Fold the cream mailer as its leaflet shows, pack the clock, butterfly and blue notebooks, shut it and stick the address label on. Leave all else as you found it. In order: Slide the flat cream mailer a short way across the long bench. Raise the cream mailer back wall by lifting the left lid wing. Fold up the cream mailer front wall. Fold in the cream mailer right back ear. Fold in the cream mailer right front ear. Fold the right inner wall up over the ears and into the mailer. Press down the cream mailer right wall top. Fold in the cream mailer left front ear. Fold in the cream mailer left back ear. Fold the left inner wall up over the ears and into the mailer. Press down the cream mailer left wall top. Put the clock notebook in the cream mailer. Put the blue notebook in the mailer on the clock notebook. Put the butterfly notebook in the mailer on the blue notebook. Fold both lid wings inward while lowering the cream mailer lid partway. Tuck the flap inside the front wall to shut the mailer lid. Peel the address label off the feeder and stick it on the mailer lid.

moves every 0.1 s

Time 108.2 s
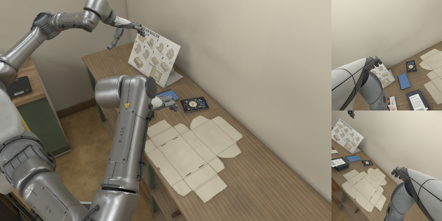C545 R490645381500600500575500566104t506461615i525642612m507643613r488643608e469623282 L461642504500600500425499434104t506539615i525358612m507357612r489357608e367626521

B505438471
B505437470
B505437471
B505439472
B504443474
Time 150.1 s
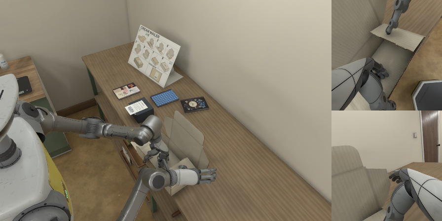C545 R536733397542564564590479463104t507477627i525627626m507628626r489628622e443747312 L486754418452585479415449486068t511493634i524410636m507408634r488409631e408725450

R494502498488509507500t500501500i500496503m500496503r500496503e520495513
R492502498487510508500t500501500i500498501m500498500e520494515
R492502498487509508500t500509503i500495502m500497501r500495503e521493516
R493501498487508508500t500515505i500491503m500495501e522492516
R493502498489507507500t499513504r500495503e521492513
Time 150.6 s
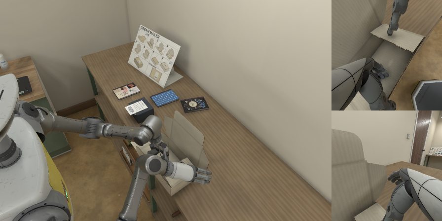C545 R532734394541581543586482452104t509487630i525618630m507622628r489622626e453744319 L486754418452585479415449486068t511493634i524410636m507408634r488409631e408725450

R494501499491504506500t499516503i499491503m500494502e517493510
R494502500494501504500t499508501i500496502m500497502r500496502e511496505
R495502500496498503500t498509501i500496502m500497501
R496501501498496502500t498501500i500499501m500499501r500498501
R496501501499495501500t498504500i500496501m500497501r500498502
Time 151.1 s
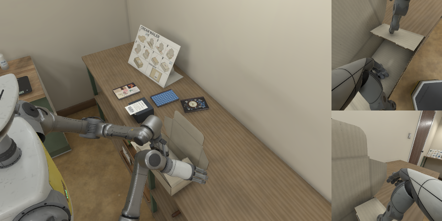C545 R529735394535586537588484455097t511502633i525612633m507617631r489617629e458743321 L486754418452585479415449486068t511493634i524410636m507408634r488409631e408725450

R495501501499494500500t497500500i500498501r500498502
R495501501500494500500t498505502i500491504m500492504r500497502
R496501501500495501500t499509502i500488504m500486504r500494501
R496501501500495501500t498489500i500499501m500494503r500493501e507500493
R496501501499495501500t498489499i500501499m500507500r500497500e512499490
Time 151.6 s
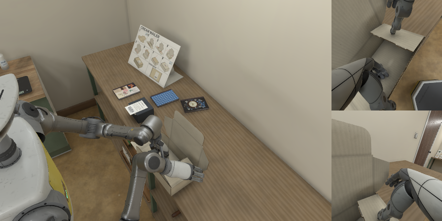C545 R527735395530587539592485464083t511505635i525604636m507606635r489610631e458743318 L486754418452585479415449486068t511493634i524410636m507408634r488409631e408725450

R496502501499495501500i500503499m500507500r500497500e513499490
R496501502500495501500t500497499i500497500m499500500r500495500e509499491
R495501502500495501500t500499499m500493500r500495500
R495501502500495501500t500501499i500495500m500491500r500495500
R495501501499495501500t500501500r500495500e508499492
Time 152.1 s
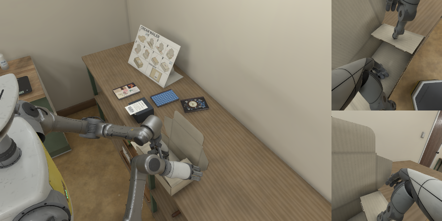C545 R524736396525588541595486472082t511504634i524600636m507604635r489603631e462743314 L486754418452585479415449486068t511493634i524410636m507408634r488409631e408725450

R496500501499494501500t500502500i500496500m500494501r500495500e513498489
R496500501500493500500i500497500m500494501r500495500e514498488
R495501502500491500500t500502500i500496500m500495500r500495500e516497485
R495501502499489500500t500501500m500495500r500496500e523494480
R496501502499486500500t500502500i500496500m500495500r500496500e524493477
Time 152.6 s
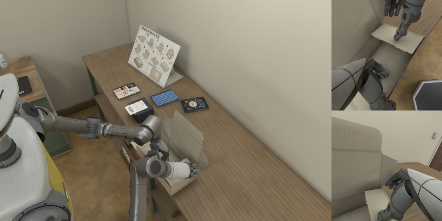C545 R522736397518588543598486488071t512509634i524595635m507596636r489596631e470741307 L486754418452585479415449486068t511493634i524410636m507408634r488409631e408725450

R495500502499483499500i500499500m500499500e519494477
R495500503499481499500t500506500i500495500m500498500r500497500e516495477
R495500504499480499500t501514499i500491500m500496499e516493477
R495500504500479499500t500514498i500490499m500494499r500496500
R495500503500479499500t501518497i500488499m500491499r500497500
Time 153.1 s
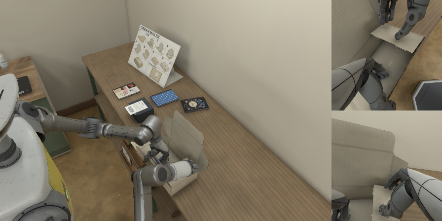C545 R519736399503589545596485522047t514523633i524584635m507590635r489591631e479738295 L486754418452585479415449486068t511493634i524410636m507408634r488409631e408725450

R495499503500480499500t499492500i500502500m500497500r500496500
R495499504500480499500t498486502m500499501
R495499504499480499500t497484502i500505501m500499501r500497500
R495500504499480500500t498489500
R497500504497482503500t500499500m500500499r500498500
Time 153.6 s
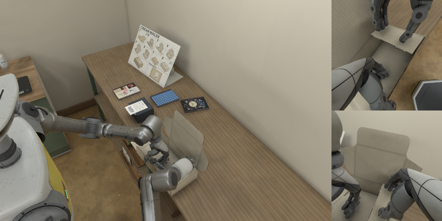C545 R516736401488590542582485555056t513514634i524586636m507586635r489587631e489731286 L486754418452585479415449486068t511493634i524410636m507408634r488409631e408725450

R499500503495484507500t501507500i500497500m500500499e531476495
R501499502493486509500t501514499i500495499m500498500r500499500
R502499500493487510500t501520497i500491499m500496500
R502499499494486508500t499497500i500501500m500500501
R502500498495484503500
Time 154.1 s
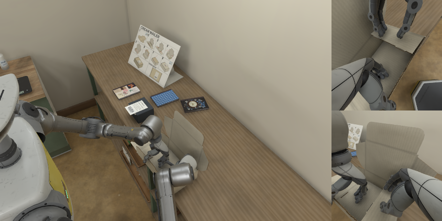C545 R515737400466591525566504575042t514524633i524581635m507584635r489585631e503719285 L486754418452585479415449486068t511493634i524410636m507408634r488409631e408725450

R502499498497483500500i500505500
R502500497499481498500t499495500i500503500r500501500
R502500496500480496500m500502500
R502500496500480496500
R502500497500485497500
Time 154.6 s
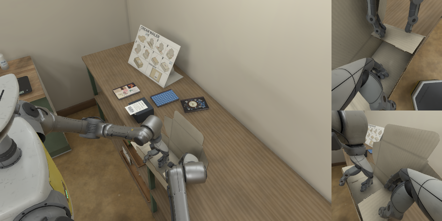C545 R517737398465593511537502593054t513516634i524586635m506586635r489586631e512709283 L486754418452585479415449486068t511493634i524410636m507408634r488409631e408725450

hold
R500500500500498500500
hold
hold
hold
R500501499500493498500t500499500i500501500r500501500
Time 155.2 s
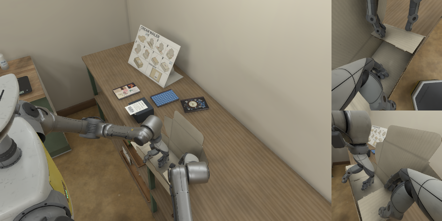C545 R517737397465593510533502594054t513516634i524586635m507586635r489586631e513707283 L486754418452585479415449486068t511493634i524410636m507408634r488409631e408725450

R501501497501485496500t500498500m500501501r500502500
R501501496503481495500i500501500
R501502496504482495500i500502500m500502501
R501503496506483495500t500499500r500501500
R501503496508484494500t500499500m500502500
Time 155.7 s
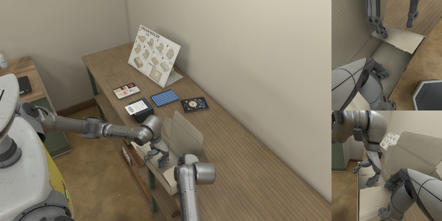C545 R518738395472596507504494600057t513514634i525588635m506588636r489588631e516702282 L486754418452585479415449486068t511493634i524410636m507408634r488409631e408725450

R502504495509484494500t500498500i500502500m500503500r500502500
R502504495510485494500i500501500
R502505496512485494500t500498500i500502500m500503500r500502500 L496507500499499502500t500499500r500498500e499499502
R501505497513486495500m500502500 L496507499500498502500i501495500m500496502r500497500e499497505
R501506498514487498500m500501500 L496507498500496501500t500502500i501492500m500494502r500493500e498497505
